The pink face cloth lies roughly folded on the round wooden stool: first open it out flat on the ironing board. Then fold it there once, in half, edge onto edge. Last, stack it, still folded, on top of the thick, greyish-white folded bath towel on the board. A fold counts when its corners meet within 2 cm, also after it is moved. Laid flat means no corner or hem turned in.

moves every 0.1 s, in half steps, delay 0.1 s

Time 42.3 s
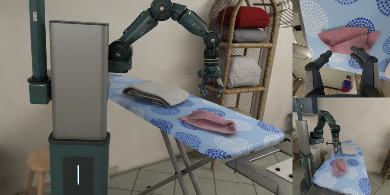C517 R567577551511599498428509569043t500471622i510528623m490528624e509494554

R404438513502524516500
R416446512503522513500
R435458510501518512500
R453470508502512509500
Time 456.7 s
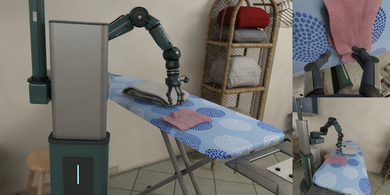C517 R539603587513594467546465418047t500469622i510531623m490531623e490511599

R498508514474540482500
R499506511480530487500
R499504506488520491500
R498502501495510496500
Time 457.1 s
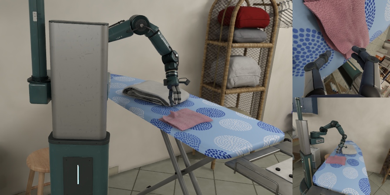C517 R538604590511585448520447418047t500469622i510531623m490531623e491518606

hold
hold
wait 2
R499500496
hold
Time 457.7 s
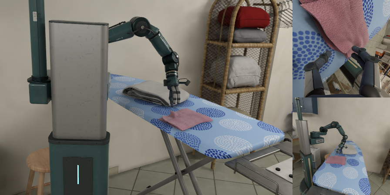C517 R538604590510584447517446418047t500469622i510531623m490531623e491519606

hold
R500498497t500502500i500504500m500504500
Rt500519500i500519500m500519500
Rt500520500m500518500
Ri500516499m500515499
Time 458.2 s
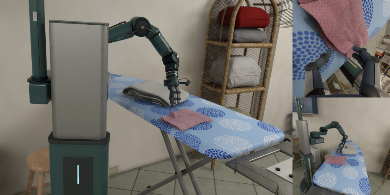C517 R538604589510584447517446418048t500478623i510541624m490540624e491519606

Ri500511499m500511499
Rm500508500
hold
Ri500502500
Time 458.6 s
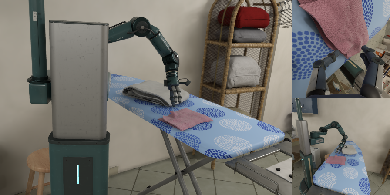C517 R538604589510584447517446418051t500489622i510555623m490555623e491519606

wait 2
R498508497
R499516496
R499518496
R499518496
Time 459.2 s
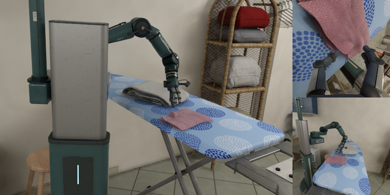C517 R538607589510584447517446418052t500489622i510556623m490556623e492520606

R498518494
R498518494
R499518496
R499516496
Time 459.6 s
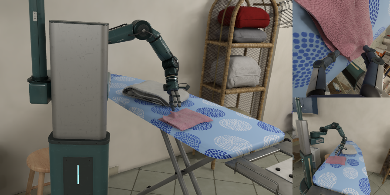C517 R538611588510584447517446418052t500489622i510556623m490556623e494523606

R499510498
hold
hold
hold
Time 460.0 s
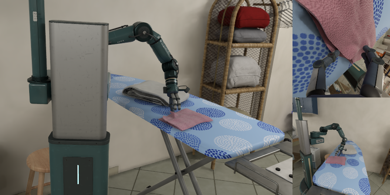C517 R538613588510584447517446418052t500489622i510556623m490556623e494524606

R494500492
R490502487
R487502487
R487502487
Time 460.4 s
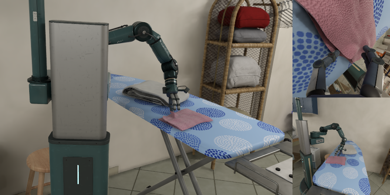C517 R537613587510584447517446418052t500489622i510556623m490556623e493524605

R487500487
R489500486
R493500485
R499500486
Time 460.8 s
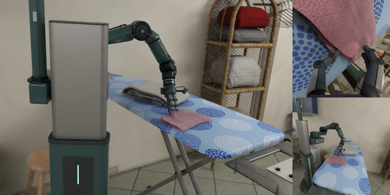C517 R535614584510584447517446418051t500490622i510556623m490556623e492523604

R502500486
R503500488
R505500486
R505500486
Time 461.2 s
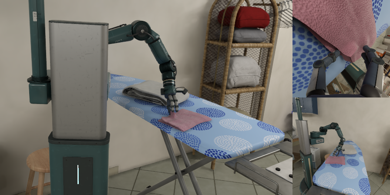C517 R535614582510584447517446418051t500490622i510556623m490556623e493523602

hold
hold
hold
R499496496
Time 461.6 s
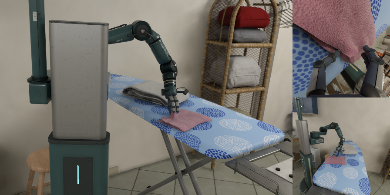C517 R536614581510584447517446418051t500490622i510556623m490556623e493523602

R497492492
R493494488
R492498483
R495500484
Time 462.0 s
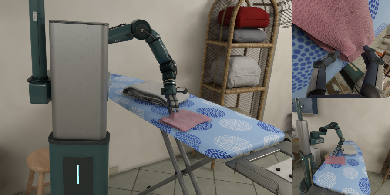C517 R535613578510584447517446418052t500489622i510556623m490556623e492521601

R498500484
R501500484
R502500486
R505500486
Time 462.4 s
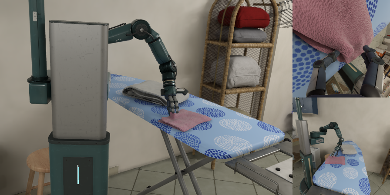C517 R535613576510584447517446418052t500489622i510556623m490556623e492521599

R505500486
R505498486
R503498488
R501498492
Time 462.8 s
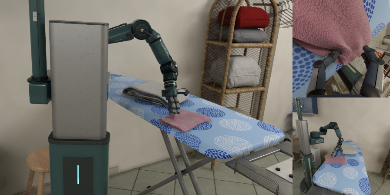C517 R536613573510584447517446418052t500489622i510556623m490556623e493521598

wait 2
R499500498
hold
R495498494
R491496489
R490496487
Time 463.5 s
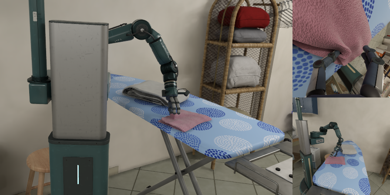C517 R535613572510584447517446418052t500489622i510556623m490556623e493520597

R489498489
R489498489
R491498489
R494498492
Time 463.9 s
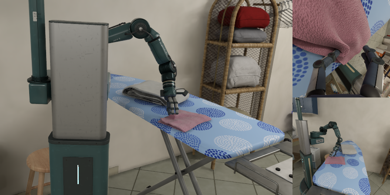C517 R533612569510584447517446418052t500489622i510556623m490556623e492519595

hold
hold
hold
R499498506
R498496514
